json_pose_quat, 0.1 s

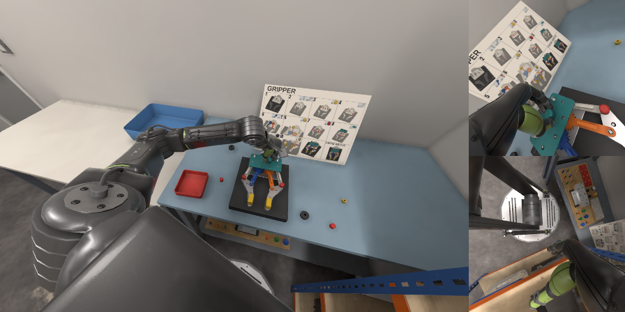R 1 -251 756, -43 -49 -76, 48 59 -65, 96, tips 15 -12 123, 21 106 124, 4 106 125, -13 107 122, -28 104 102. L 498 145 943, 0 -1 -100, -96 27 0, 13, tips 15 -33 124, 23 -61 125, 6 -61 125, -10 -40 61, -21 -41 55. Base. Head 33 49. Camera 85 43 1425, 55 36 -76, 55 -84 0
{"right": {"position": [0.001, -0.251, 0.756], "rotation": [0.127, -0.317, -0.882, 0.324], "gripper": 0.096, "thumb": [0.015, -0.012, 0.123], "index": [0.021, 0.106, 0.124], "middle": [0.004, 0.106, 0.125], "ring": [-0.013, 0.107, 0.122], "little": [-0.028, 0.104, 0.102]}, "left": {"position": [0.498, 0.145, 0.943], "rotation": [0.003, 0.605, -0.796, 0.004], "gripper": 0.013, "thumb": [0.015, -0.033, 0.124], "index": [0.023, -0.061, 0.125], "middle": [0.006, -0.061, 0.125], "ring": [-0.010, -0.040, 0.061], "little": [-0.021, -0.041, 0.055]}, "base": [0.000, 0.000, 0.000], "head": [0.578, 0.857]}

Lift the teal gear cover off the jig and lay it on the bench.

{"right": {"position": [0.001, -0.252, 0.756]}, "left": {"position": [0.498, 0.146, 0.955], "rotation": [0.002, 0.605, -0.796, 0.004], "gripper": 0.000, "thumb": [0.017, -0.053, 0.116], "index": [0.022, -0.051, 0.122], "middle": [0.006, -0.051, 0.121], "ring": [-0.010, -0.040, 0.059], "little": [-0.021, -0.040, 0.054]}, "head": [0.577, 0.856]}
